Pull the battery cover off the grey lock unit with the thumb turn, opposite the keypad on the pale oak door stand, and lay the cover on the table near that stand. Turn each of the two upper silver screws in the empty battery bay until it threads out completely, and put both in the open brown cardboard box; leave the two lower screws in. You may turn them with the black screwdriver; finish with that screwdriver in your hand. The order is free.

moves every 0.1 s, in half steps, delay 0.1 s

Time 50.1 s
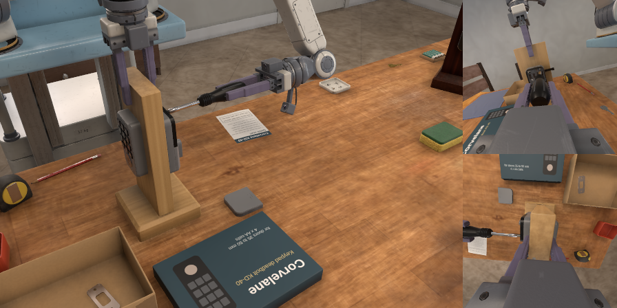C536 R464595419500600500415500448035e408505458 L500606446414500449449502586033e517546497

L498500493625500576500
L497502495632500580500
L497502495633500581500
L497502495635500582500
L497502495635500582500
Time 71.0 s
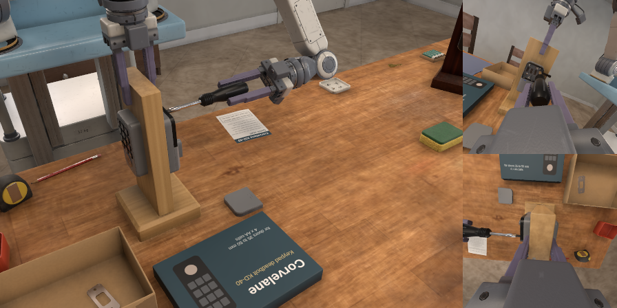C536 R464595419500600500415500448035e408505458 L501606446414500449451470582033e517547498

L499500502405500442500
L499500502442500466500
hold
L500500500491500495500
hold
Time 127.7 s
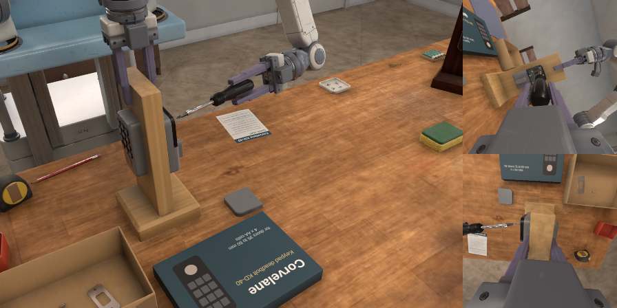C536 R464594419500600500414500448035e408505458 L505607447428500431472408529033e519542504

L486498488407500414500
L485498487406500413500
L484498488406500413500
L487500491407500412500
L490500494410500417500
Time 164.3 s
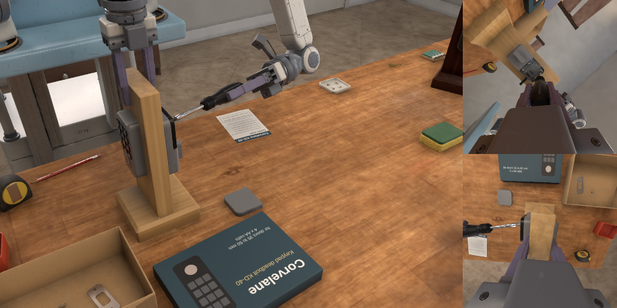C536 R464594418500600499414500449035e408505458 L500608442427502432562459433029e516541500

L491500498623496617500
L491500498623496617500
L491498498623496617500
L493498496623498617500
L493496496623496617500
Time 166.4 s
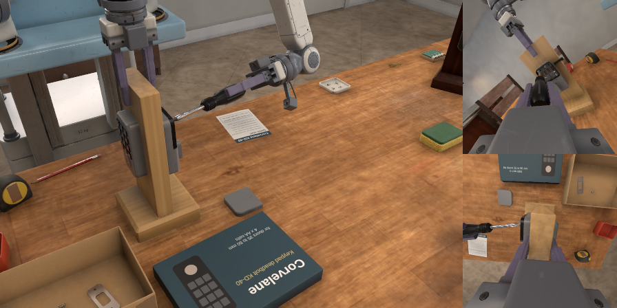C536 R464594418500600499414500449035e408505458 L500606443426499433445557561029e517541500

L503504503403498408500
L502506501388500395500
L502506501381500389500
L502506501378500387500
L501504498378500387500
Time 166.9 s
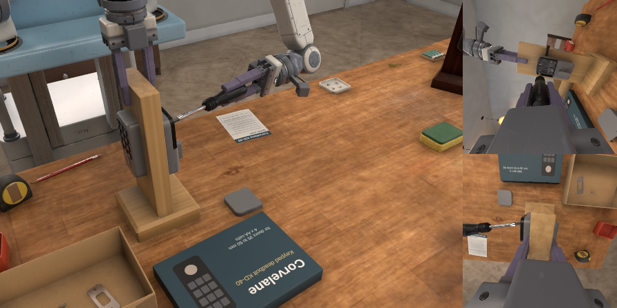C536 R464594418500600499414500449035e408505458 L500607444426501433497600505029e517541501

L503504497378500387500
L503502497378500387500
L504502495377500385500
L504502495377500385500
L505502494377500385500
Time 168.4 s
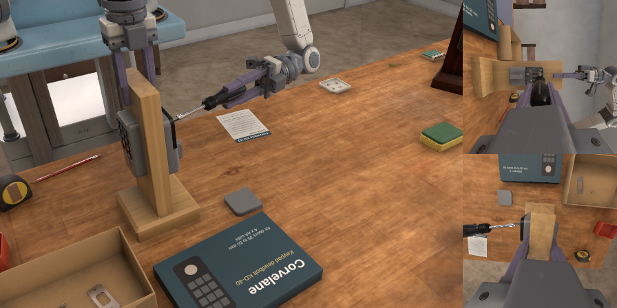C536 R464594418500600499414500449035e408505458 L501607442428500430490401510029e517542501

L497494503378500387500
L497496503380500385500
L496498505380500385500
L497498503386500391500
L493500499413500420500
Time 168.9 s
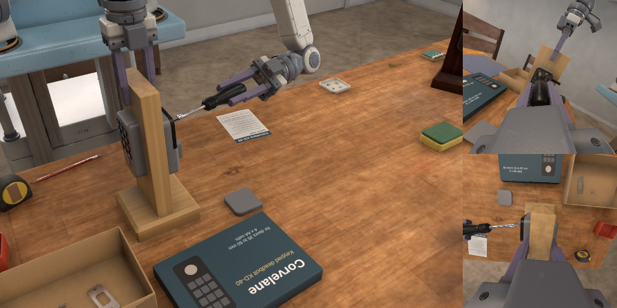C536 R464594418500600499414500449035e408505458 L501606443427499431435469569029e517541501

L490500494454500458500
L492500491512500513500
L498500490562498559500
L498500490597498592500
L499502492613498608500
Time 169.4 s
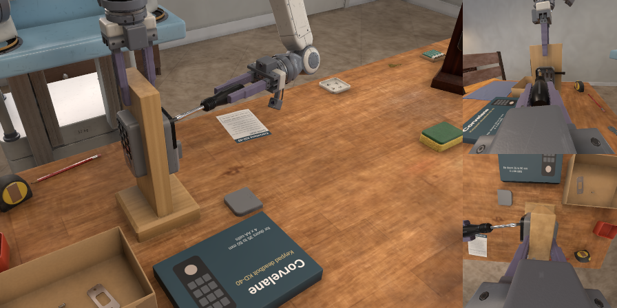C536 R464594418500600499414500449035e408505458 L500606443427499432433481572029e517541500

L499502492619498613500
L499504492622498616500
L499504492623498617500
L498506493623498617500
L495506493623498617500
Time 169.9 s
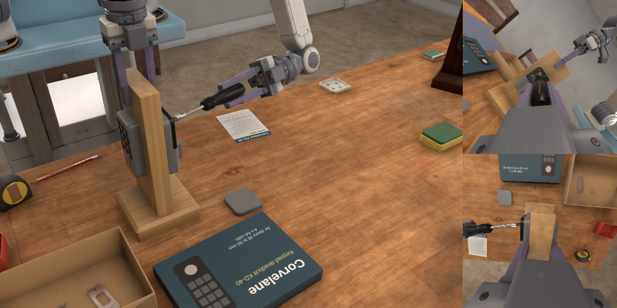C536 R464594418500600499414500449035e408505458 L501607442428500431480404521029e517541500

L494506495623498617500
L494506495623498617500
L493504496623498617500
L493504496623498617500
L491502498623498617500
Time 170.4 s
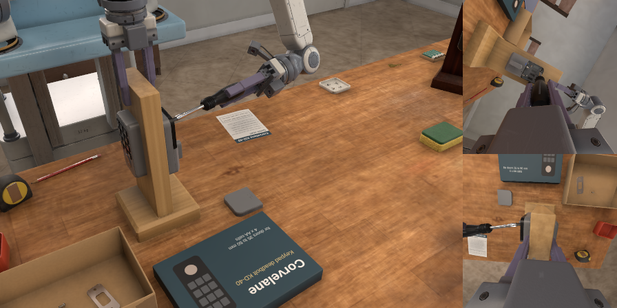C536 R464594418500600499414500449035e408505458 L501608442427502431549431446029e516541500

L491502498623498617500
L491500498623496617500
L491500498623496617500
L491498498623498617500
L493498496623498617500
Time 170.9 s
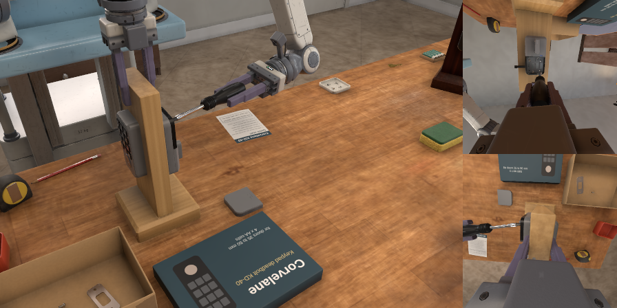C536 R464594418500600499414500449035e408505458 L500608443426502432564535431029e516541500

L493496496623498617500
L494494495623498617500
L494494495625498616500
L495494493625498616500
L497494492625498616500
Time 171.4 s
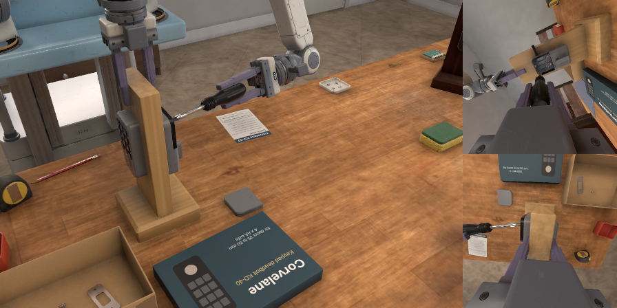C536 R464594418500600499414500449035e408505458 L499607444425500433507600493029e516541500

L497494492625498616500
L498496490617498609500
L497498492588498582500
hold
L495500493524498524500
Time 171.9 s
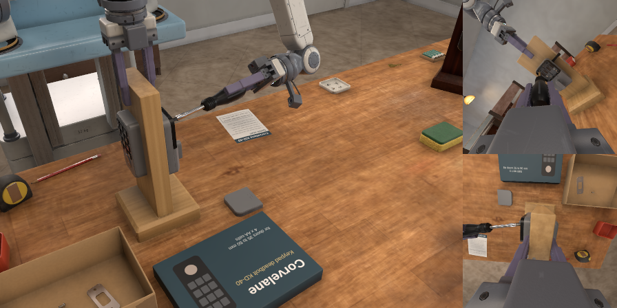C536 R464594418500600499414500449035e408505458 L500606443426499433447563557029e517541500

hold
hold
hold
L501500498
L506500502495498496500
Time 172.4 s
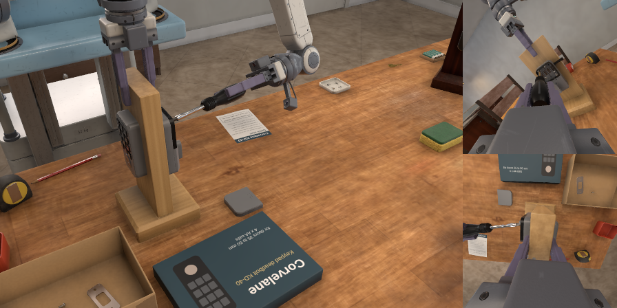C536 R464594418500600499414500449035e408505458 L500606443426499433444556561029e517541500

L505502504465498467500
L505502504430498434500
L503504503403498408500
L502504501388500395500
L502506501381500389500
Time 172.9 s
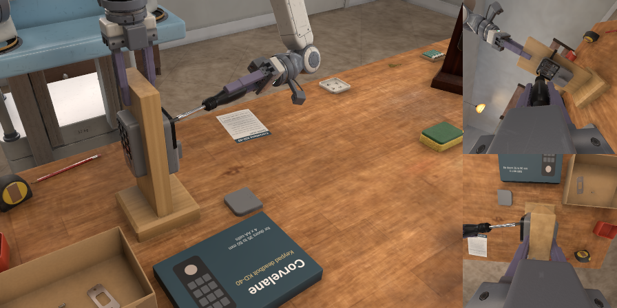C536 R464594418500600499414500449035e408505458 L500607444426500433474592528029e517541501

L501506498378500387500
L501506498378498387500
L503504497378498387500
L503504497378498387500
L504502495377500385500
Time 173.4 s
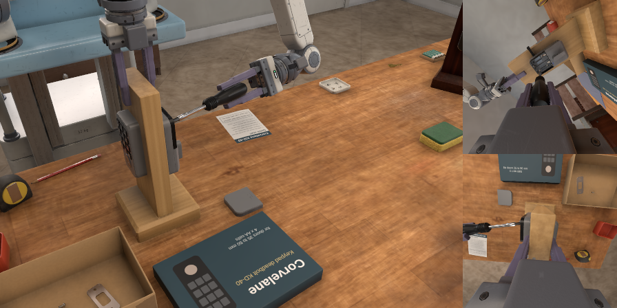C536 R464594418500600499414500449035e408505458 L500608444426502433545576453029e517541501

L504502495377500385500
L505500494377500385500
L505500494378500387500
L504498495378500387500
L504498495378500387500
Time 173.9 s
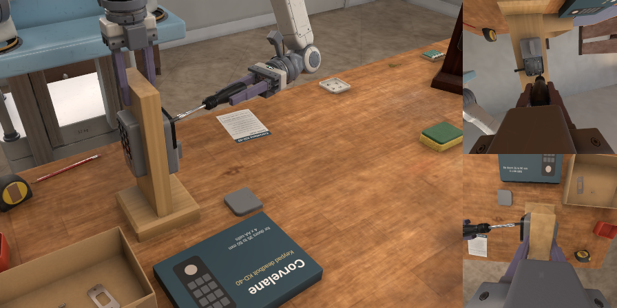C536 R464594418500600499414500449035e408505458 L501608443427502432566474429029e517541501

L504496495378500387500
L504496498378500387500
L504494498377500385500
L501494498377500385500
L500494500377500385500
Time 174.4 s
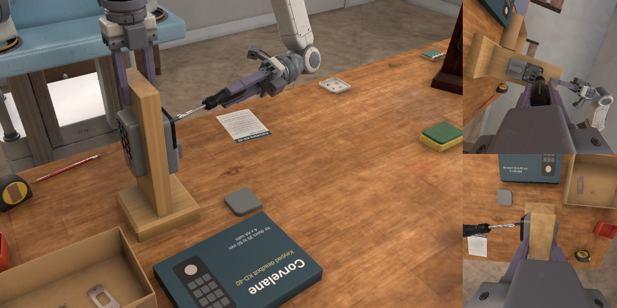C536 R464594418500600499414500449035e408505458 L502607443428500430513402486029e517542501

L499494502378500387500
L499494502380500385500
L497494503380500385500
L497496503380500385500
L496496505378500387500
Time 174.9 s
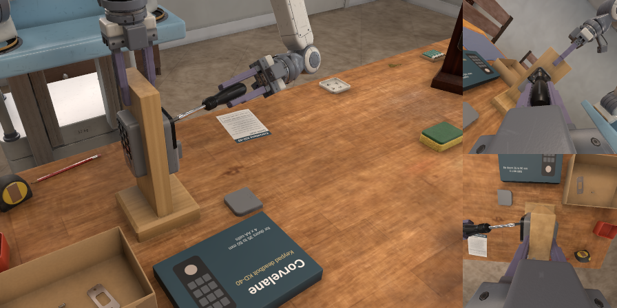C536 R464594418500600499414500449035e408505458 L501606443428499431446439558029e517541501

L496498502384500392500
L493500499413500420500
L490500494454500458500
L492500491514500512500
L498500490562498559500
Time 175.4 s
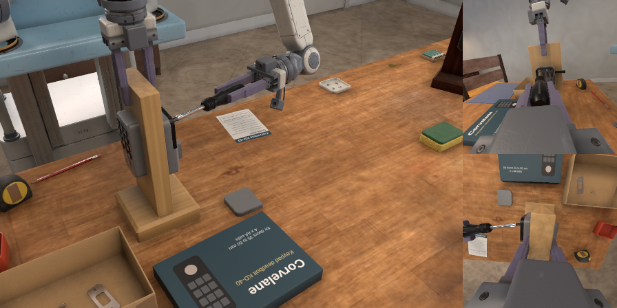C536 R464594418500600499414500449035e408505458 L500606443426498432432502573029e517542500

L498500490596498591500
L499502492614498607500
L499504492619498613500
L499504492622498616500
L499506492623498617500
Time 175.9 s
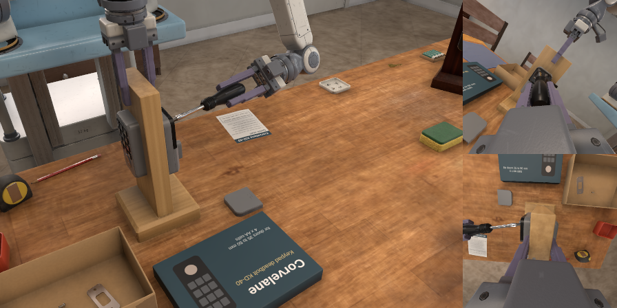C536 R464594418500600499414500449035e408505458 L501606442428499431459420544029e517541500

L498506493623498617500
L495506493623498617500
L494506495623498617500
L494506495623498617500
L494504495623498617500
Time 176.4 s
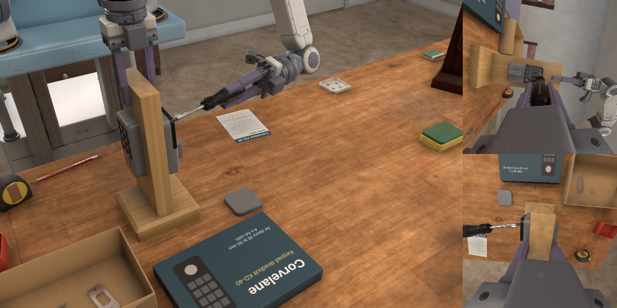C536 R464594418500600499414500449035e408505458 L501607442428501431531411466029e517541500

L493504496623498617500
L493502496623498617500
L491502498623498617500
L491500498623498617500
L491500498623496617500
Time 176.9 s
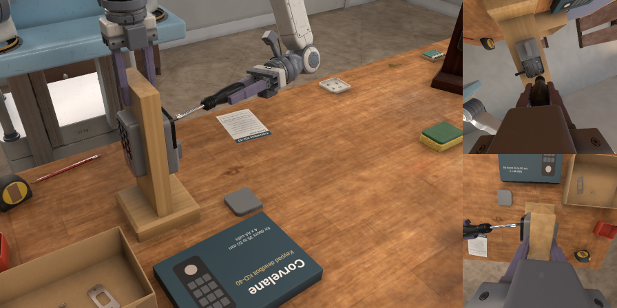C536 R464594418500600499414500449035e408505458 L500608443427502432568502427029e516541500

L491498498623496617500
L493496496623496617500
L494496495623498617500
L494494495623498617500
L495494493625498616500
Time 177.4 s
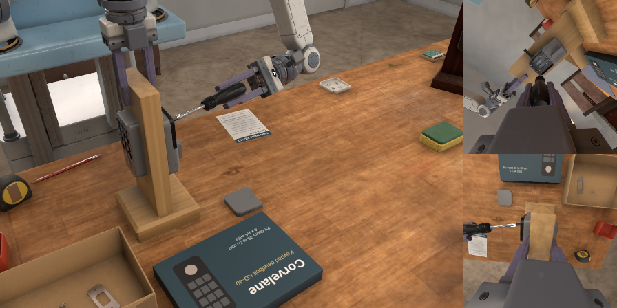C536 R464594418500600499414500449035e408505458 L499607444425501433528591469029e517542500

L495494493625498616500
L497494492625498616500
L497496492625498616500
L498496490619498611500
L498498490588498582500
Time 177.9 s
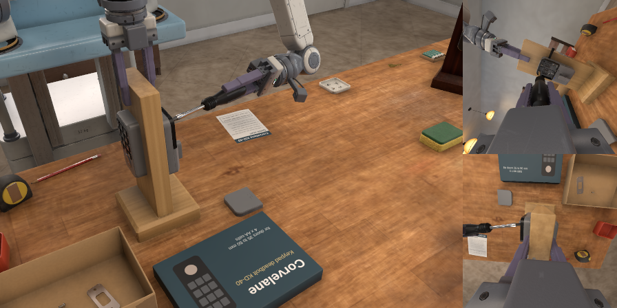C536 R464594418500600499414500449035e408505458 L500606444425499433458578546029e517542500

L497498492553498549500
hold
hold
hold
hold
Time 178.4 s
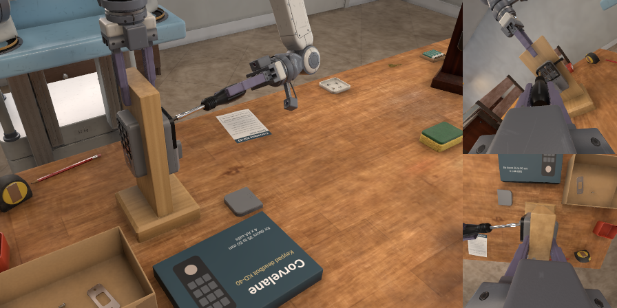C536 R464594418500600499414500449035e408505458 L500606443426499433444556561029e517541500

L501502498
L506502502495498496500
L505502504465498467500
L505502504430498434500
L502504504401498406500
L502504501388498395500
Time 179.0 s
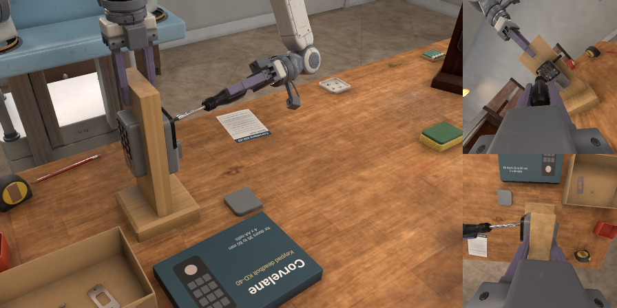C536 R464594418500600499414500449035e408505458 L500606444426499433456577547029e517542501

L502506501383498388500
L503506500380500385500
L501506498378500387500
L503504497378500387500
L503504497378500387500
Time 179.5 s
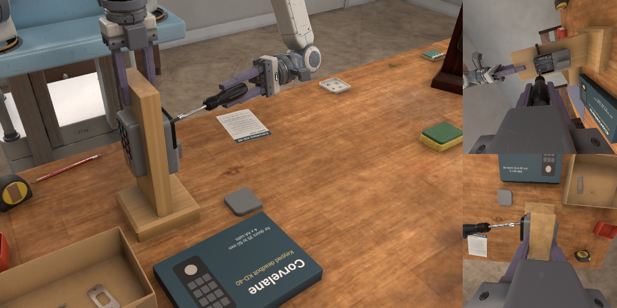C536 R464594418500600499414500449035e408505458 L500607444426501433526593473029e517541501

L504502495377500385500
L504502495377500385500
L504502495377500385500
L504500495378500387500
L504498495378500387500
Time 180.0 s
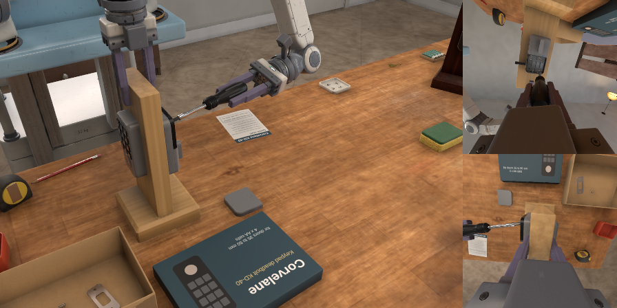C536 R464594418500600499414500449035e408505458 L501608443427502432568507427029e517541501

L504496495378500387500
L504496495378500387500
L503496497378500387500
L503496497378500387500
L501494498377500385500
